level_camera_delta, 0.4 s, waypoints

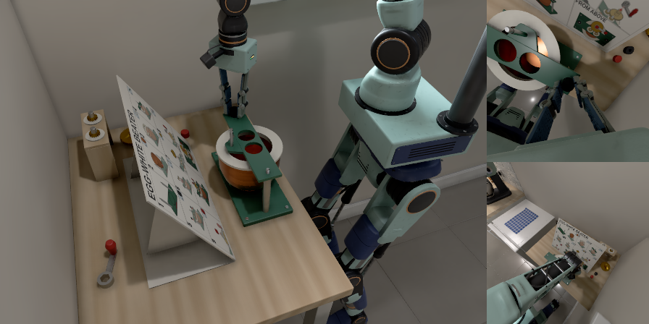R -25 589 823, 0 100 0, -90 0 44, 26. Base. Camera 758, 0 69 72, 100 0 0

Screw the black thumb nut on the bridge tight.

R501499499500501500515
